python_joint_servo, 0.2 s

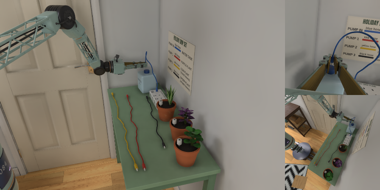R joints -53 72 78 -125 67 -25, 914 749 220, 100 6 -6, 6 -100 0, 13. Torso joints 232. Camera 572 -754 776, 19 86 -47, 97 -22 -3
arm.servo_j([-0.926, 1.251, 1.353, -2.180, 1.177, -0.436])
arm.gripper.move(0.013)
torso.move(0.232)

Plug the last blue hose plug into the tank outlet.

arm.servo_j([-0.918, 1.255, 1.355, -2.206, 1.169, -0.424])
arm.gripper.move(0.000)
